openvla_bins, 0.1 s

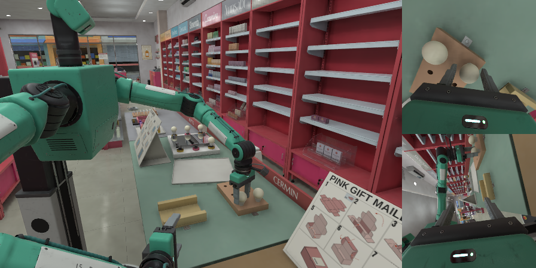R -64 257 630, 18 -15 97, 3 99 14, 74. L 169 263 1002, 2 95 30, -72 22 -66, 60. Base. Camera 618, -2 -95 -30

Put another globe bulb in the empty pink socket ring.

128 128 128 128 128 128 172 128 128 128 128 128 128 127 128 128 128
